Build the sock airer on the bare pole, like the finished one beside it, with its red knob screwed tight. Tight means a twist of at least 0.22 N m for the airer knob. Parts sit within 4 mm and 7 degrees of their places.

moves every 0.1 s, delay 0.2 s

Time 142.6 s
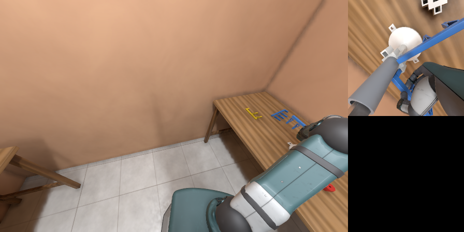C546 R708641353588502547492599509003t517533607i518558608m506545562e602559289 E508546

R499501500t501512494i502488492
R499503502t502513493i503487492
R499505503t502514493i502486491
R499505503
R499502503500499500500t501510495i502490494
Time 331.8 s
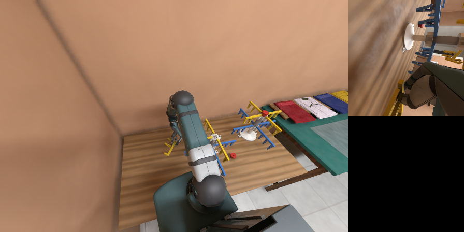C547 R503698358461565434589508456002t516534624i517557625m507545562e513585350 E480548

R500522497
R501514500t501513496i501487495
Rt501508497i500492497
R500501500501500500500t501506498i500494498
hold
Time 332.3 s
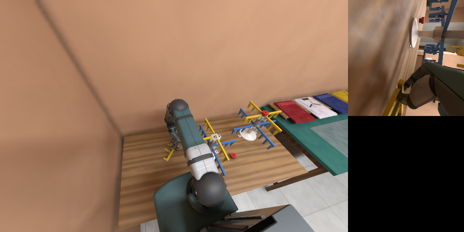C547 R503711355465566433589500454003t516534624i516557625m507545562e509599354 E480548

hold
R500506500498499503500
R501512500497497505500
R500513500497498504500
R500509500
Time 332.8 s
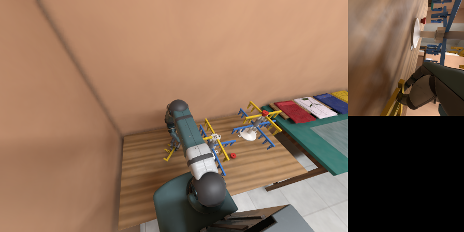C547 R502713355465564432589501455003t516533624i516558625m507545562e509601354 E480548

R500507500
R500505500
R500503500
hold
hold
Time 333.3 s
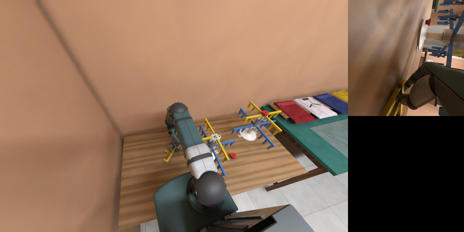C547 R502717355464562430590502456003t516533624i516558625m507545562e509606355 E480548

Rt499506498i501493498m500500501
Rt500505499i501495499
Rt500502500i500498500m500499500
Rt501499500i500501500m500500499
Rt501497500i500503500
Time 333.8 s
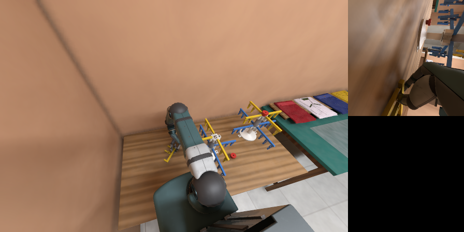C547 R502717355464562430590502456004t516533624i516558626m507545563e509606355 E480548

Rt500495499i499505499
Rt499491500i499511499m500500502
Rt499494500i500509499m500499507
Ri500505500m500499505
Rm500498508
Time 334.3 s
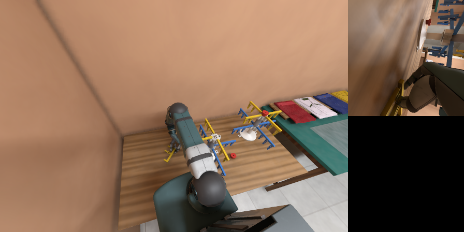C547 R502717355464562430590502456015t516526624i515566625m507545563e509606355 E480548

Rm499500506
Rm499500505
Rm500500502
R500499500m500500502
R500493500
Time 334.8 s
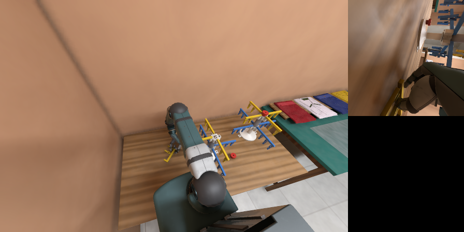C547 R502717355464562430590503456017t516524624i515569625m506543573e509606355 E480548

R500485500
R498476500501499501500
R495471500501497503500
R483470501504490510500
R471471500506483517500
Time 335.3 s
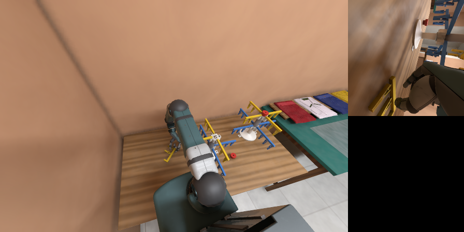C547 R502709355464563431590504457017t516524624i515569625m506543574e509601354 E480548

R465472498508478520500
R464473496508476521500
R465473493508475521500
R466473491508474521500
R468473489507474520500
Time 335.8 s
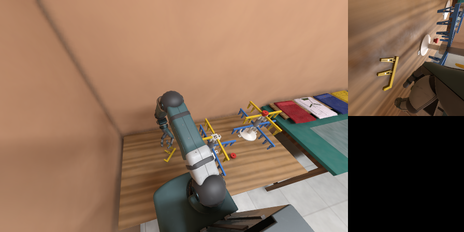C547 R486694354470560426592538493017t516524624i515569625m506543574e501581344 E480548

R470473487507474519500
R472473485507473518500
R473474483506472517500
R475474481506472516500
R477474480507472516500
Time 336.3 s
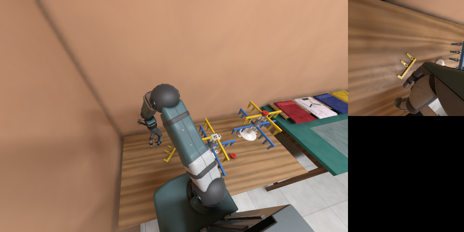C547 R469680346486562423564565541017t516524624i515569625m506543574e496562327 E480548

R480474479507471516500
R481475478507471515500
R483476477507471514500
R484476476508470513500
R486476475508470513500
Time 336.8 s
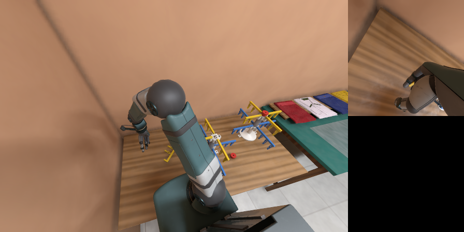C547 R457667334508571430513569571017t516524624i515569625m506543574e499548309 E480548

R487477474509471513500
R489478473509471512500
R490479472510471511500
R492481474509473510500
R494484478508477509500
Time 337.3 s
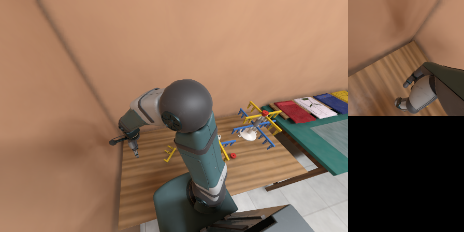C547 R451655321523585452456553573017t516524624i515569625m506543574e509538292 E480548

R496491486505487505500
R498497494
R499500498500500500500
R499500499
hold
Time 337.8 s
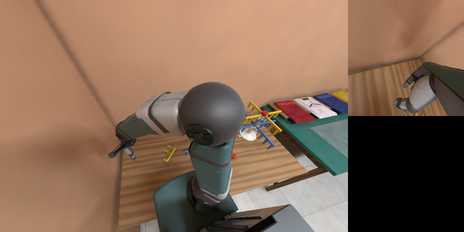C547 R449649314525591468433540562017t516524624i515569625m506543574e518534283 E480548

B494500506
B484500516
B473499527
R501499497 B463499538
B453498547
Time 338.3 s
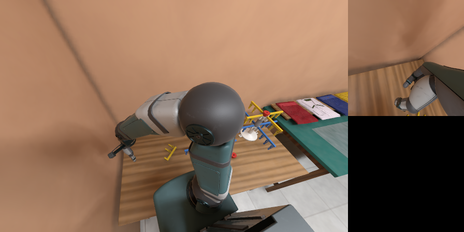C547 R449650313525591467433540562017t516524624i515569625m506543574e518534284 E480548

B446497554
R501499498 B440497560
B436496563
B434496566
B433496567
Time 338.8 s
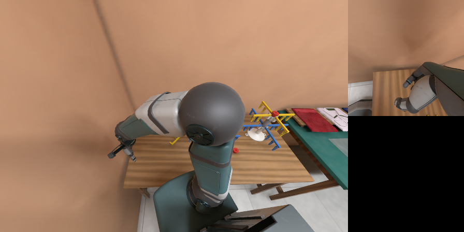C547 R449649314525591467433540562017t516524624i515569625m506543574e517534287 E480548

B435496564
B438496562
R500500500 B444497555
B451497548
B459498540
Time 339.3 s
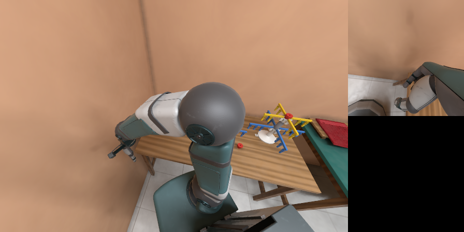C547 R449649314525591468433540562017t516524624i515569625m506543574e517534287 E480548

B469499529
B481499518
R500501502 B492499508
R500501503 B494499496
B486500481
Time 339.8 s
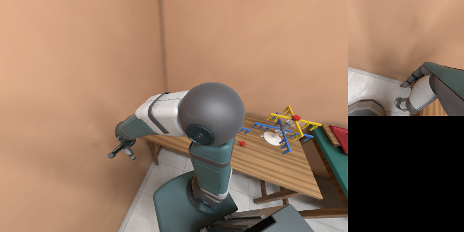C547 R448649314524591468433540562017t516524624i515569625m506543574e518534284 E480548

B474500465
B463501450
R501499499 B455502438
B450503428
R501500500 B447504424
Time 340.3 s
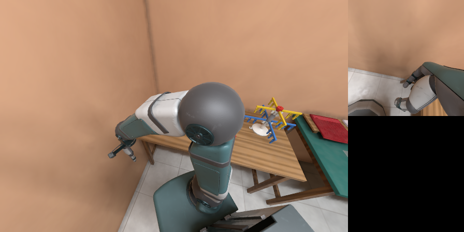C547 R449650314525591467433540562017t516524624i515569625m506543574e516534285 E480548

B445504424
B446504427
B451503433
B458503442
B466502453
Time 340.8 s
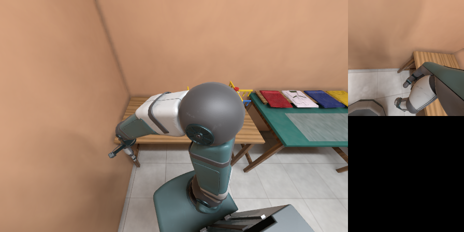C547 R449649314524591468433540562017t516524624i515569625m506543574e516534286 E480548

B476502468
R499500500 B488501484
B500501493
B512501488
B524500474
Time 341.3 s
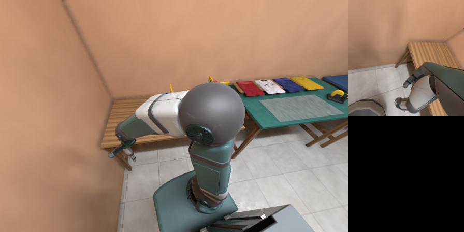C547 R449649314524591468433540562017t516524624i515569625m506543574e518534284 E480548

B535500458
B544499447
R500500501 B552498436
B558497428
B562496424
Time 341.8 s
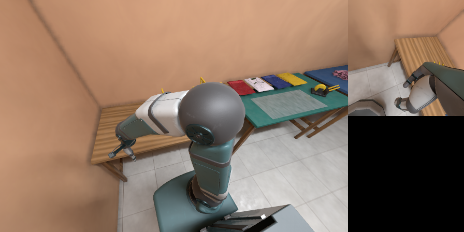C547 R449649314525591468433540562017t516524624i515569625m506543574e518534280 E480548

B564496422
R501500501 B563496424
B560496427
B555496432
B549497441
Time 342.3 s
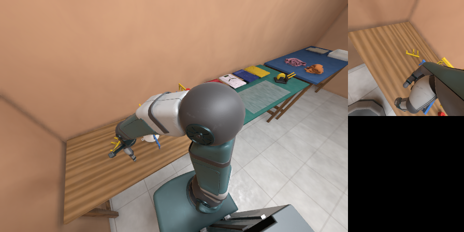C547 R449650314525591468433540562017t516524624i515569625m506543574e519534279 E480548

B540498453
B530498465
R500499498 B518499478
hold
hold
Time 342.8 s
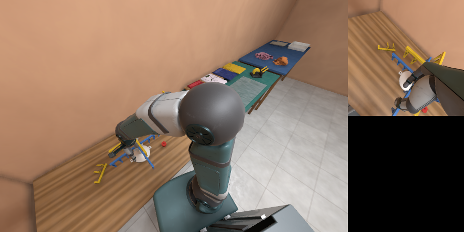C547 R449650314525591467433540562017t516524624i515569625m506543574e518534281 E480548

R501500498
hold
hold
hold
R498500499500499500500
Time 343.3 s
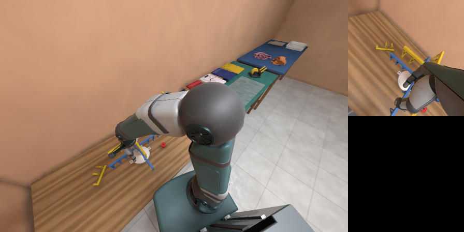C547 R449650314525591467433540562017t516524624i515569625m506543574e518534283 E480548

R486504497502494502500
R472508493504488504500
R460511487505484505500
R453513482506481506500
R448517479507479507500
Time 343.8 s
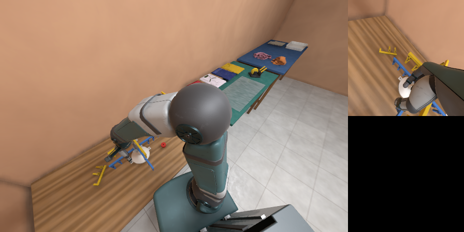C547 R441652312525593474424536555017t516524624i515569625m506543574e514535284 E480548

R445520477507479508500
R445525479507481508500
R446530485507483508500
R448536493507486508500
R450540499506489508500
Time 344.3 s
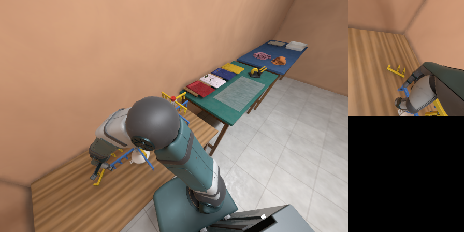C547 R413663303520598494406520526017t516524624i515569625m506543574e494543286 E480548

R455544503506491507500
R459546505506492507500
R465545506506493506500
R471541505505494506500
R478536503504495505500
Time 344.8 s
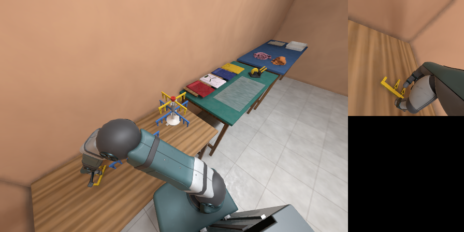C547 R388686304508599508401508509017t516524624i515569625m506543574e471562288 E480548

R484530502504496504500
R488523502503497503500
R492516501502498503500
R496508501
hold
